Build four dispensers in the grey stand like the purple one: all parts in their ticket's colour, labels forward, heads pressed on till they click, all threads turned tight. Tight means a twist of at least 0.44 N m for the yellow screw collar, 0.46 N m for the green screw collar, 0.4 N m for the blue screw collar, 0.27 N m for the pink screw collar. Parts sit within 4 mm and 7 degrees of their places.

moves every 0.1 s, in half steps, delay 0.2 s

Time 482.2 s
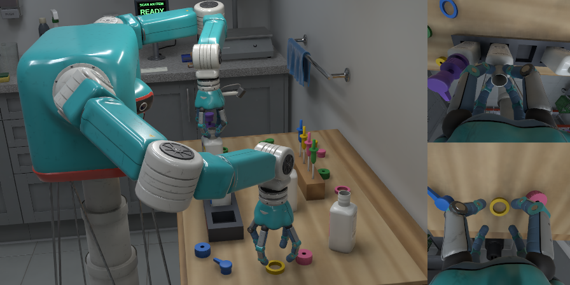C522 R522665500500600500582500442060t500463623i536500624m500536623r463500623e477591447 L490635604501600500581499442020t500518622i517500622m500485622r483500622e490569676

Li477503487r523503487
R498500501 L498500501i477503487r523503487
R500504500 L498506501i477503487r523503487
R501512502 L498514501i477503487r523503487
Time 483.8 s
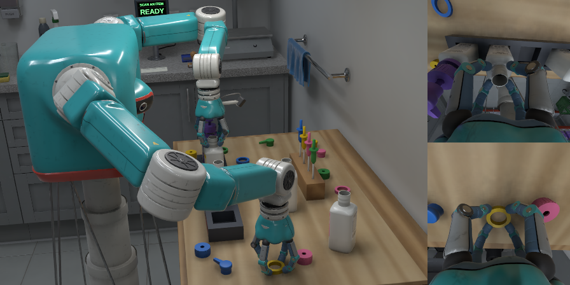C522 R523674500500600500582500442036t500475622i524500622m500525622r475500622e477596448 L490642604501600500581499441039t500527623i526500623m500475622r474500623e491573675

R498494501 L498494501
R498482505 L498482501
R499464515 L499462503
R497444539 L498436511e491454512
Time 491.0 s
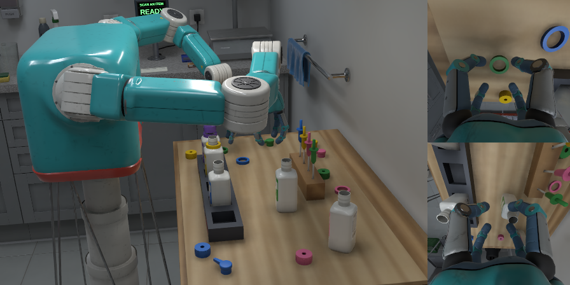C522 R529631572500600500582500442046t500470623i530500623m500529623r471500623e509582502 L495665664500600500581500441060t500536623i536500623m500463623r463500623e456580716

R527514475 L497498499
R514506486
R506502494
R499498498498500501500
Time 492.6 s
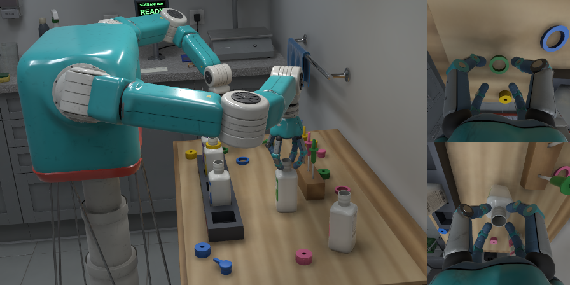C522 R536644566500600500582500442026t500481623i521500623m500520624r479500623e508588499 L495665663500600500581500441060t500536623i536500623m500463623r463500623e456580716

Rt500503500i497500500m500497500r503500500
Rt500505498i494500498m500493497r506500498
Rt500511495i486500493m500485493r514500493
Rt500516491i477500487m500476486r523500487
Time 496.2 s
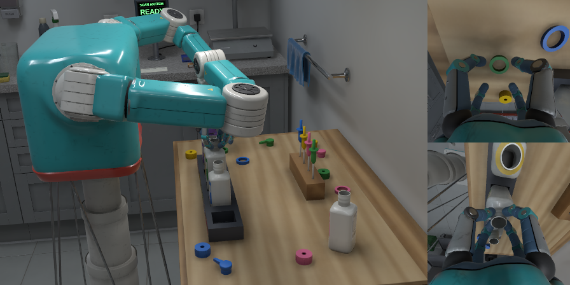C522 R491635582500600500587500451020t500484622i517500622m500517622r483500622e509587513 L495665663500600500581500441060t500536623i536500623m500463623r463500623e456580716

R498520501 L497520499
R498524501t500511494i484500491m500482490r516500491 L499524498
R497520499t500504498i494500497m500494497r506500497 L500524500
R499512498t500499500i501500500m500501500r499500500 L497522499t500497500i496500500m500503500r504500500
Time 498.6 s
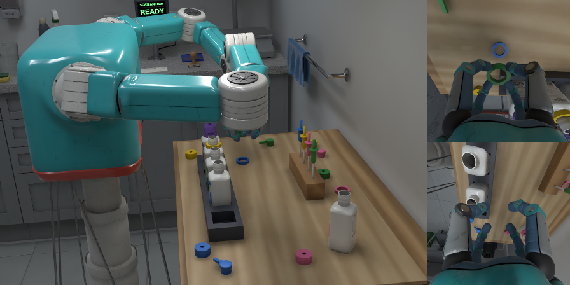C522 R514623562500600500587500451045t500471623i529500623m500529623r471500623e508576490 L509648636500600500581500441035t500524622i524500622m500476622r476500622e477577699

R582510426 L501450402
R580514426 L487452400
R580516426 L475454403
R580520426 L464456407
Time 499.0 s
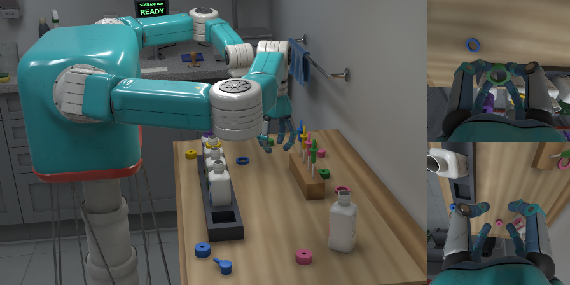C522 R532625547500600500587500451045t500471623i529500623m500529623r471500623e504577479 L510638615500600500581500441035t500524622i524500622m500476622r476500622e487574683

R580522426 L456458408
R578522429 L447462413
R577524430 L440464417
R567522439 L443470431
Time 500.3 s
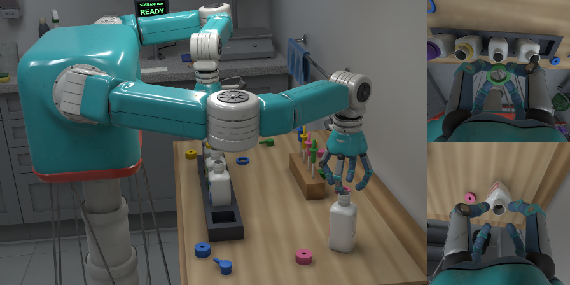C522 R564635519500600500587500451045t500471623i529500623m500529623r471500623e503580478 L490624582500600500581500441035t500524622i524500622m500476622r476500622e495567654

L503518501
R498498501 L507530502i478501490m499521490r522501490
L510538503
L508540504
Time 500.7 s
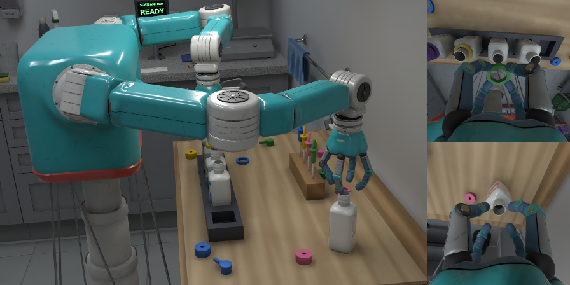C522 R564635519500600500587500451045t500471623i529500623m500529623r471500623e503580478 L491627582500600500581500441035t500524622i524500622m500476622r476500622e495569654

L503536503
L500526500
L499516498500500500500
L497506499i478501490m499521490r522501490
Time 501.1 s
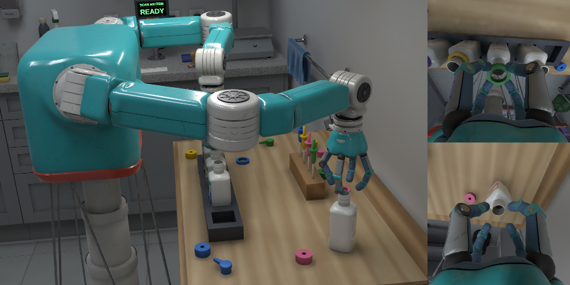C522 R564635519500600500587500451045t500471623i529500623m500529623r471500623e503580478 L492636583500600500581500441035t500524622i524500622m500476622r476500622e496574655

L498500501i478501490m499521490r522501490
Li478501490m499521490r522501490
Li478501490m499521490r521501490
L498498501i478501490m499521490r521501490
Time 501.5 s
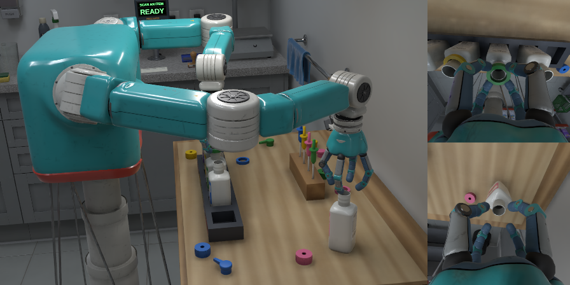C522 R564635519500600500587500451045t500471623i529500623m500529623r471500623e503580478 L492637583500600500581500441035t500524622i524500622m500476622r476500622e496575655

R498504501 L498504501i478501490m499521490r521501490
R498510501 L497512499i478501490m499521490r522501490
R499518503 L497520499i478501490m499521490r521501490
R499524503 L497522499t500488495i483501493m499516493r517501493
R498526501 L498518501t500496498i494500498m500506498r506500498
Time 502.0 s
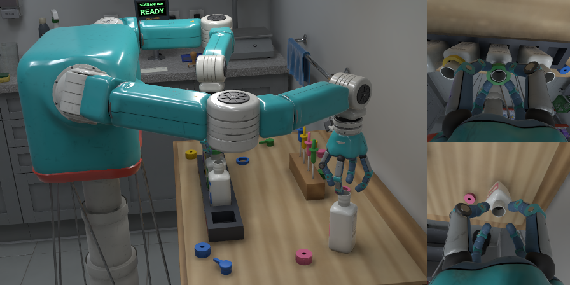C522 R564638519500600500587500451045t500471623i529500623m500529623r471500623e503581478 L492640583500600500581500441035t500524622i524500622m500476622r476500622e495577654

R498522501t500505500i495500500m500497500r504500500 L498512501t500501500i501500500m500499500r499500500
R498516501t500512500i488500500m500489500r512500500 Lt500502500i502500500m500498500r498500500
R497510499t500512500i488500500m500489500 Lt500503500i503500500m500497500r497500500
Rt500506500i494500500m500490500r508500500 Lt500504500i504500500m500496500r496500500
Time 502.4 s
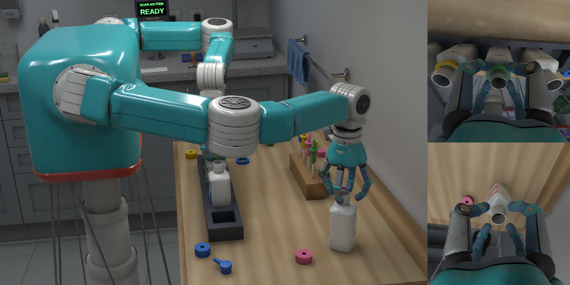C522 R564643519500600500587500451038t500475623i526500624m500527623r474500623e503584479 L492643583500600500581500441039t500526622i526500623m500473622r474500623e495579654

Rt500504500i495500500m500495500r505500500 Lt500506500i506500500m500494500r494500500
R498496501t500504498i495500498m500496498r505500498 Lt500505501m500495501
Rt500510495i485500493m500488494r513500493 Lt500504501r496500501
Rt500515491i478500487m500480488r521500487
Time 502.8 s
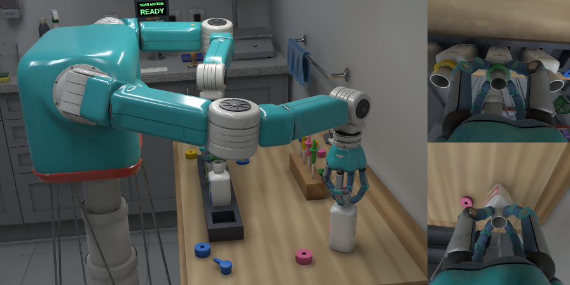C522 R564644519500600500587500451023t500482624i519500624m500519623r482500624e503584479 L492643583500600500581500441049t500531623i531500623m500468622r469500623e495578654

Rt500515492i478500487m500479488r521500488 Li501500500m500499500
Rt500515492i477500487m500478488r521500488 L498496501r499500500
R496484501r521500488 L498484501
R490470502m500478487 L500468500t500495500i497500500m500504500r505500500
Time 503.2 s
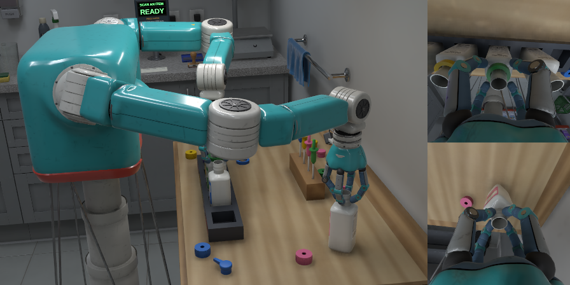C522 R564644519500600500587500451020t500484622i517500622m500518622r483500622e503584479 L492643583500600500581500441053t500533623i533500623m500467623r467500623e495578654

R470452506500496500500 L507442502t500488500i489500500m500512500r512500500
R450444514500490500500 L518422508t500488500r512500500
R429446522500484500500 L543420518t500494500i489500500m500510500r506500500
R412458528500478500500 L568430529t500496500i495500500r506500500
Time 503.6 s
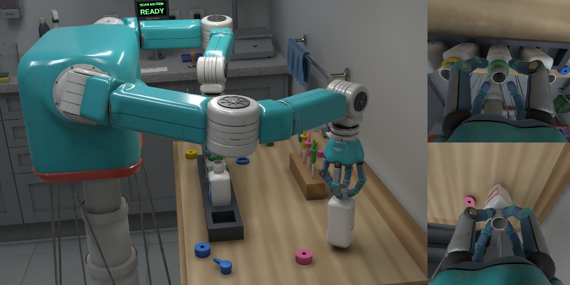C522 R558636521500600500589500454020t500485622i517500622m500518622r483500622e502580474 L495632584500600500581500441036t500524623i526500623m500475623r475500624e495572656

R403472531500474500500 L585452535t500499500i499500500m500501500r502500500
R400482530500474500500 L593472539t500494498i494500498m500507498r509500497
R398488531500474500500 L597488539t500499500i498500500m500501500r502500500
R398492531500474500500 L598498541
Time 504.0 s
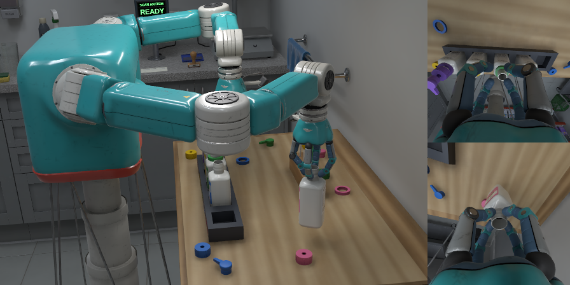C522 R541630526500600500595500468020t500485622i517500622m500518622r483500622e497577466 L509622590500600500581500441028t500521623i521500623m500479623r479500624e494567661

R398496531501474502500 L598508541i501500501r498500501
R401500532501474502500 L598514541
R401502532500474500500 L597520539
R405504530500474500500 L592522537
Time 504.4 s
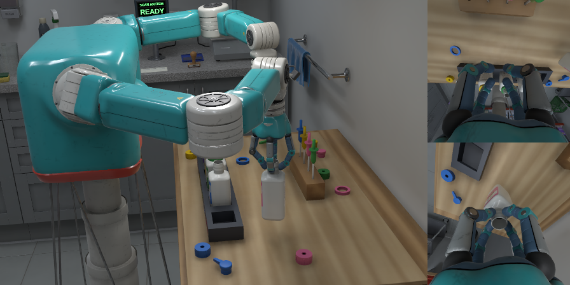C522 R519629533500600500599500487020t500485622i517500622m500518622r483500622e495577464 L531623598499600500581501441025t500520623i520500623m500481623r481500623e495569660

R418504526500478500500 L580520533
R433504520501484502500i478501487r521501488 L563516526
R452502515501492502500i478501487r521501488 L543512518
R471500508i478501487r521501488 L526506512
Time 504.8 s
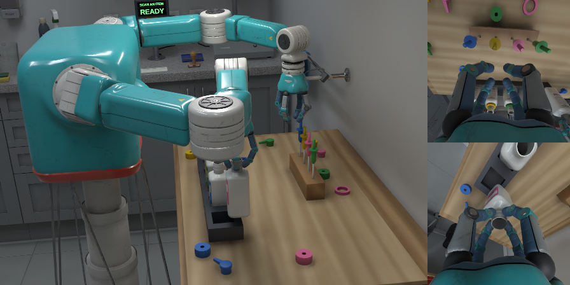C522 R499630539500600501600500505020t500485622i517500622m500518622r483500622e497579466 L551628607499600500581501441026t500520623i520500623m500481623r481500623e496572653

R486498503i478501487r521501488 L510502505
Ri478501487r521501488
Ri478502487r521502488
R498498501i478502487r521502488 L498496501
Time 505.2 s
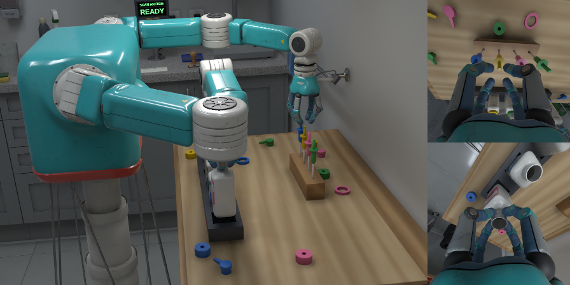C522 R495630540500600501600500506020t500485622i517500622m500518622r483500622e498579467 L555630608500600500581500441026t500520623i520500623m500481623r481500623e496573650

Ri478502487r521502488
Ri478502487r521502488
R498500501500498500500i478502487r521502488
R496506501i477502487r521502488
R494512502500498500500i477502487r521502488
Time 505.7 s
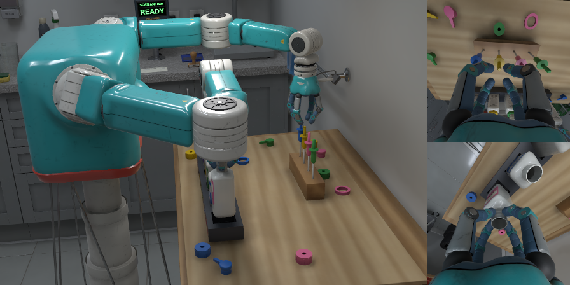C522 R495631540500600501600500507020t500485622i517500622m500518622r483500622e498580467 L555630608500600500581500441026t500520623i520500623m500481623r481500623e496573650

R495518504i477502487r521502488
R497518503499498498500i478502487r521502488
R498512501i478502486r521502488
R499506498i478502486r521502488
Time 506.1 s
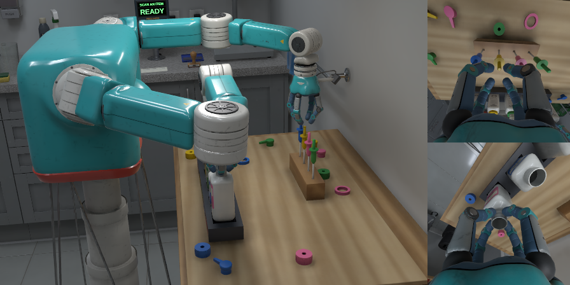C522 R495635541500600500600500508020t500485622i517500622m500518622r483500622e498582468 L555630608500600500581500441026t500520623i520500623m500481623r481500623e496573650

Ri478502487r521502488
Ri478502487r521502488
Ri478502487r521502488
Ri478503487r521503488
R498500501i478503487r521503488
R498508501i478503487r521503488
R498518501i478503487r521503488
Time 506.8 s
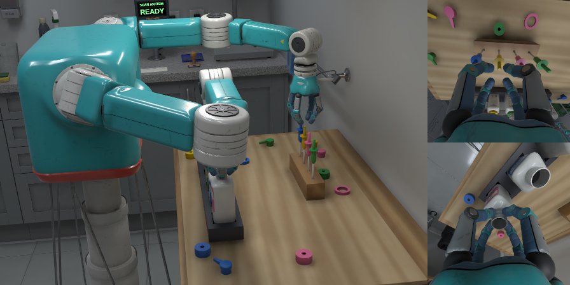C522 R495636540500600500600500508020t500485622i517500622m500518622r483500622e498583468 L555630608500600500581500441026t500520623i520500623m500481623r481500623e496573650

R497524499i478503487r521503488
R497522499t500507497i488502495m500488495r511502495
R498516501t500501500i499500500m500499500r501500500
R498508501t500499500i501500500m500501500r499500500
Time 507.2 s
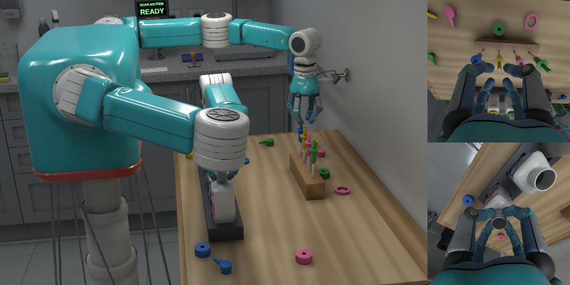C522 R495640540500600500600500508020t500484622i517500622m500518622r483500622e497586468 L555630608500600500581500441026t500520623i520500623m500481623r481500623e496573650

Rt500497500i502500500m500503500r498500500
Rt500496499i503500499m500503499r497500499
Rt500492500i507500500m500507500r493500500
R498498501i507500500m500507500r492500500
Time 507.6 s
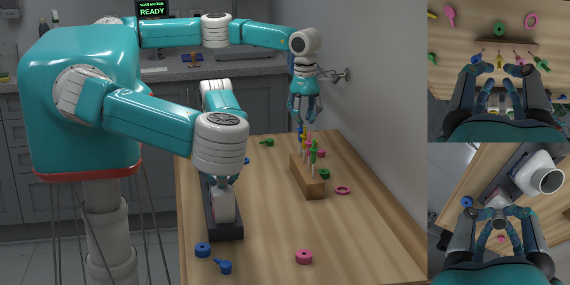C522 R495642540500600500600500508026t500481622i519500623m500521622r481500622e497587468 L555630608500600500581500441026t500520623i520500623m500481623r481500623e496573650

Rt500495501m500504501r494500501
Rt500497501 L498500501
L499506498
Rt500499500 L499514498
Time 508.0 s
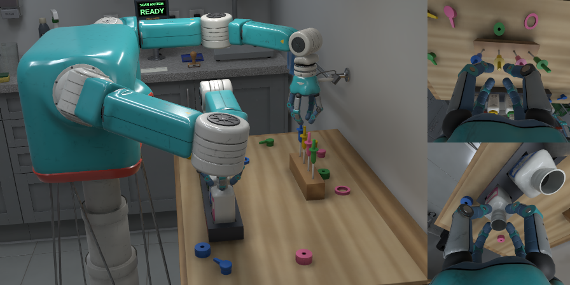C522 R495642541500600500600500508038t500475623i525500623m500526623r474500623e497587468 L555630608500600500581500441026t500520623i520500623m500481623r481500623e496573650

L499520498
Ri501500500 L499524498
L499524498
L500520500t500494500i495500500m500505500r505500500
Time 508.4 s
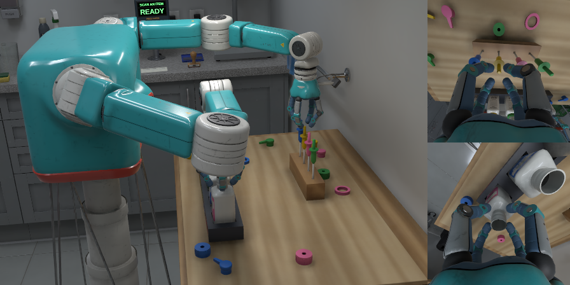C522 R495642541500600500600500508039t500474623i526500623m500526623r473500623e497587468 L555634608500600500581500441026t500520623i520500623m500481623r481500623e496576649

L498514501
L498508501t500494500i495500500m500505500r505500500
Lt500494500i495500500m500505500r506500500
Lt500494500i495500500m500505500r506500500
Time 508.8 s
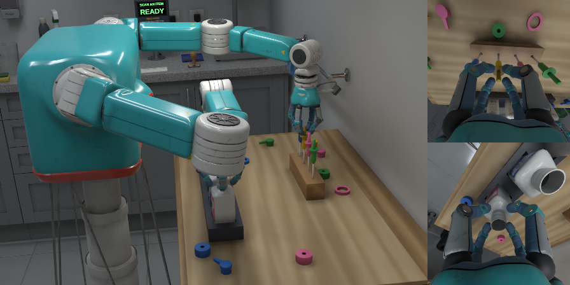C522 R495642541500600500600500508039t500474623i527500623m500526623r473500623e497587468 L555638608500600500581500441018t500515623i516500623m500484623r484500623e496578649

Rm500501500 L497496499t500494500i495500500m500505500r506500500
Lt500494500i495500500m500505500r506500500
Lt500494500i494500500m500506500r506500500
Lt500499499m500501499r502500499
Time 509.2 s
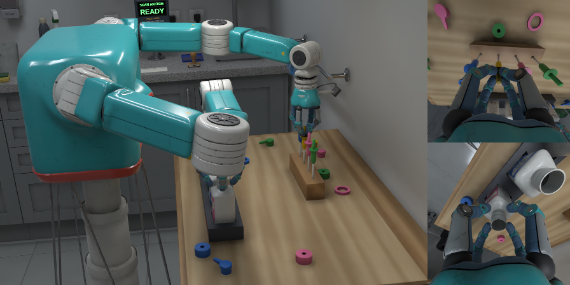C522 R495642541500600500600500508040t500474623i527500623m500526623r473500623e497587468 L555638608500600500581500441006t500508624i511500623m500489624r490500624e496578649

Lt500496497i496500498m500505497r505500497
Lt500489493i487500492m500515491r515500491
R498492501 L498492501t500483490i480500486m500523486r523500485
R497480499 L498478501t500486492i483500489m500520488r520500488
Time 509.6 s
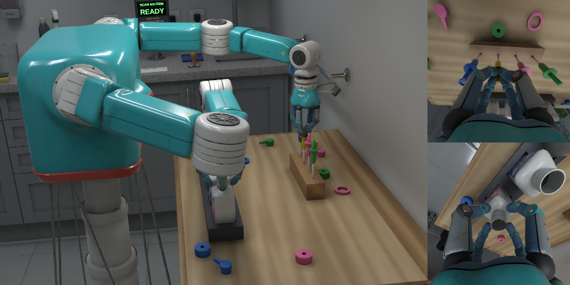C522 R495642541500600500600500508040t500474623i527500623m500527623r473500623e497587468 L555638608500600500581500441004t500507623i508500624m500489624r491500624e496578649

R499466496 L497456499t500488493
R498448494 L497428499r518500489
R499436481 L496406499
R505436449 L492398496
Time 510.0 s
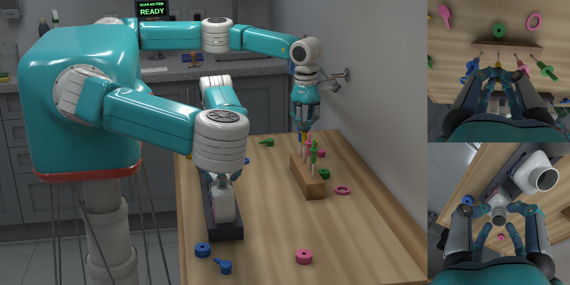C522 R495637540500600500600500508040t500474623i527500623m500527623r473500623e497583467 L555632608500600500581500441002t500505623i508500623m500489624r493500623e496573649

R508446423e445446426 L479400489
R511458407e425448417 L452412473
R512466400 L429428462
R512474400 L413446455
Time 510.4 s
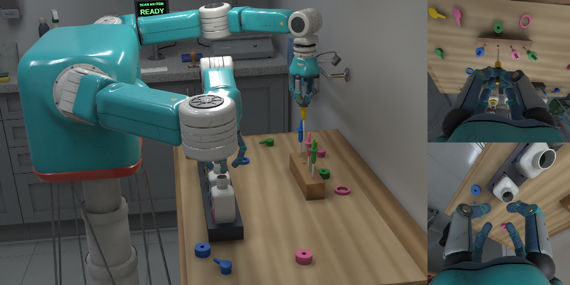C522 R497624525500600501600500508040t500474623i527500623m500527623r473500623e487572453 L550609605500600500581500441002t500505623i508500623m500489624r493500623e495562652

R512480404498500501500 L407458449
R510486417 L404468448
R509490437 L404474446
R506494457 L402480446
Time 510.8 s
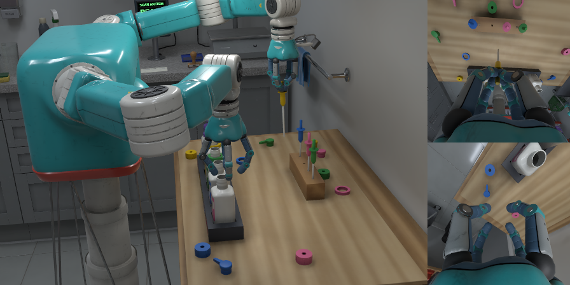C522 R500621507500600500600500508040t500474623i527500623m500527623r473500623e468564440 L534601596500600500581500441002t500505623i508500623m500489624r493500623e493556656

R502494476 L402484446
L402488446
R499498498 L407490449i484499489m500521487r518499488
L420494455i484499489r518499488
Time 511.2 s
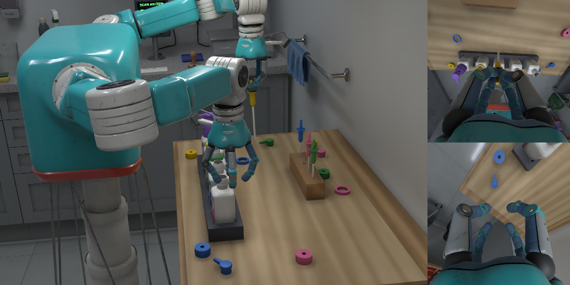C522 R501620499500600500600500508040t500474623i527500623m500527623r473500623e462561438 L513597584500600500581500441002t500505623i508500623m500489624r493500623e493552653

L436496466i484499489r518499488
L458498477i484498490r518498489
L476498487i484498490r518498489
L489498493i484498490r518498489
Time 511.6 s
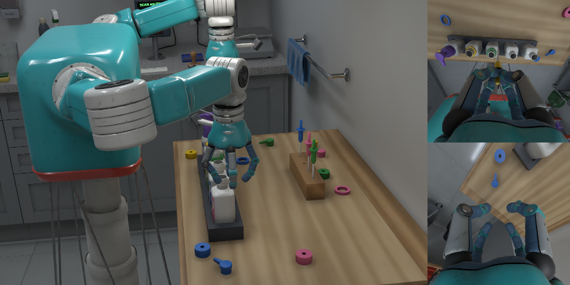C522 R501620499500600500600500508040t500474623i527500623m500527623r473500623e462561438 L497597576500600500581500441002t500505623i508500623m500490624r493500623e492550647

Li484498490r518498489
Li484498490r518498489
Li484498490m499521487r518498488
Li484498490m499521487r518498488 B500500502
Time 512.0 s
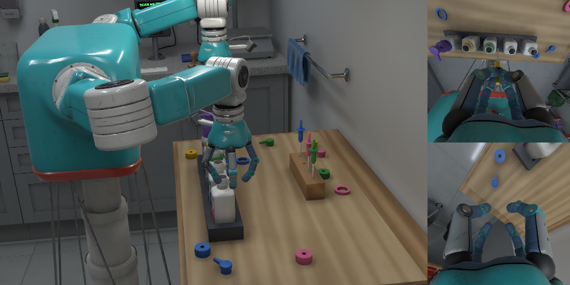C522 R501620499500600500600500508040t500474623i527500623m500527623r473500623e462561438 L495597574500600500581500441002t500505623i508500623m500490624r493500623e492550646

Li484498490m499521487r518498489 B500500512
Li484498490m499521487r518498489 B500500528
L499496503i484498490m499521487r518498489 B499500544
R501498502 Lt500489494i484498490m499521487r518498489 B499502556
R501498504500498500500 Li484498490m499521487r518498489 B499503565
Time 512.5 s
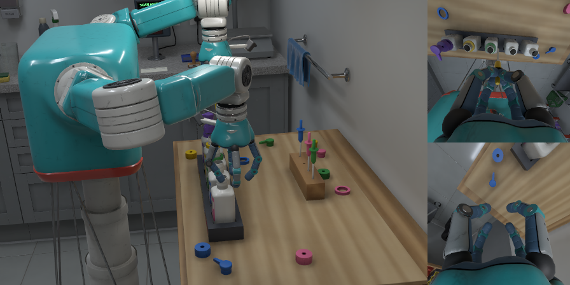C522 R505620503500600500599500513040t500474623i527500623m500527623r473500623e471561441 L496597578500600500584500446002t500505623i508500623m500490624r493500623e488550651

L501500502i484498490m499521487r518498489 B499504570
Li484497490m499521487r518497488 B499506572
Li484497490m499521487r518497488 B499508568
Li484497490m499521487r518497488 B499511561
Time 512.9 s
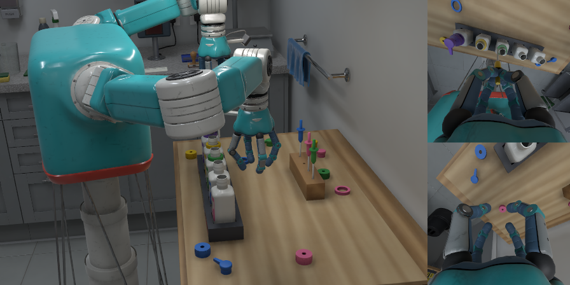C522 R517620520500600500595500532040t500474623i527500623m500527623r473500623e497562453 L494597592500600500593500462002t500505623i508500623m500490624r493500623e472550662

Li484497490m499521487r518497489 B500512551
Li484497490m499521487r518497489 B501514538
Li484497490r518497488 B501516521
R499498496 Li484497490m499521486r518497488
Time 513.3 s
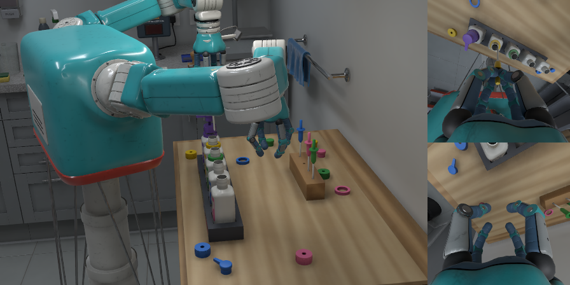C522 R525620536500600500588500547040t500474623i527500623m500527623r473500623e515562465 L491597603500600500597500478002t500505623i508500623m500490624r493500623e459550668

R495496493 L495496493i484497490m499522486r518497488
Li484497490m499522486r518497488
Li484497490r518497488
Li484497490m499521486r518497488
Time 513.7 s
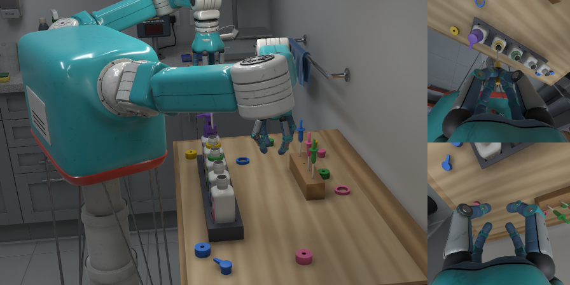C522 R526620538500600500587500549040t500474623i527500623m500527623r473500623e516561466 L490597604500600500598500480002t500505623i508500623m500490623r493500623e458550668

Li484497490m499522486r518497488
L498496501i484497490m499522486r518497488
Li484497490m499522486r518497488
Li484497490m499522486r518497488
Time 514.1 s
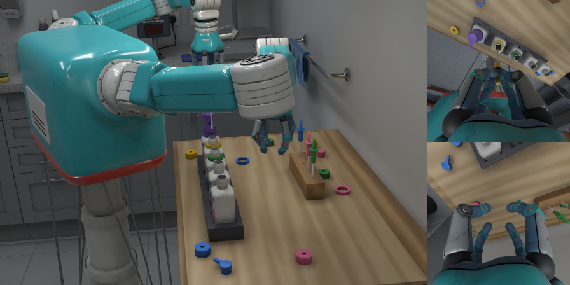C522 R526620538500600500587500549040t500474623i527500623m500527623r473500623e516561466 L490597604500600500598500480002t500505623i508500623m500490623r493500623e458550668

Li484497490m499522486r518497488
R502496506t500505500i496500500m500495500r505500500 L500498500i484497490m499522486r518497488 B500500500
R510494516 L502498499i484497490m499522486r518497488
R521488535t500505500i496500500m500495500 L501498497i484497490m499522486r518497488
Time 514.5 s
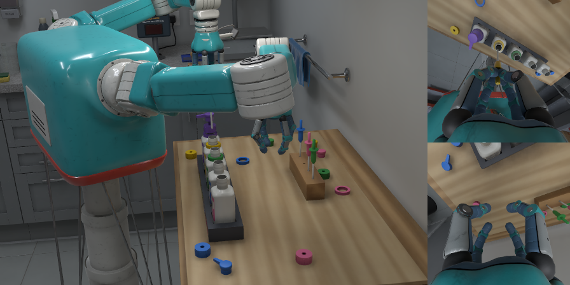C522 R526620538500600500587500549040t500474623i527500623m500527623r473500623e516562466 L490597604500600500598500480002t500505623i508500623m500490623r493500623e457550668

R538486558t500503500i496500500m500495500r504500500 Li484497490m499522486r518497488
R552486579i498500499m500497499r503500499 L504500501i484497490m499522486r518497488
R556488588t500507497i490500496m500490496r511500496 Li484497490m499522486r518497488
R556490588t500502499i497500499m500496499r503500499 Li484497491m499522486r518497489
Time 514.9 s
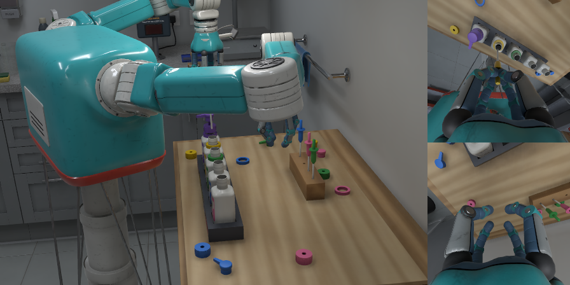C522 R534618550500600500587500550028t500480623i522500623m500521623r479500623e526567478 L491597604500600500598500480002t500505623i508500623m500490623r493500623e457550668

R556496590500502500500t500507497i490500496m500489496r510500496 Li484497491m499522486r518497489
R556508590t500499501i502500501m500501501r499500501 Li484497491m499522486r518497489
R555524586t500505498i494500498m500494497r507500497 Li484497490m499522486r518497489
R546538573t500495502i505500503m500507503r493500503 Li484497490m499522486r518497489
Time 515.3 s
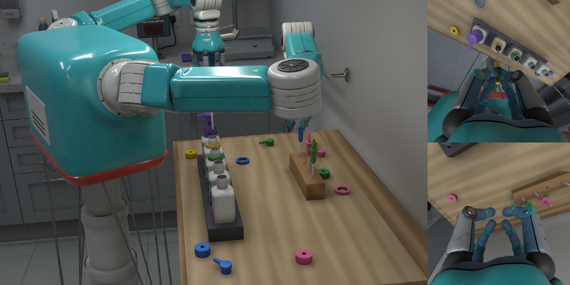C522 R546617567499600500587501549015t500485621i515500620m500513620r486500620e535572499 L491597604500600500598500480002t500506623i508500623m500490623r493500623e458550668

R532548552 Li484497490m499522486r518497489
R517546530502498499500r493500503 Li484497490m499522486r518497489
R507536514t500498501 Li484497490m499522486r518497489
R503520503 L498498501i484496490m499522486r518497489
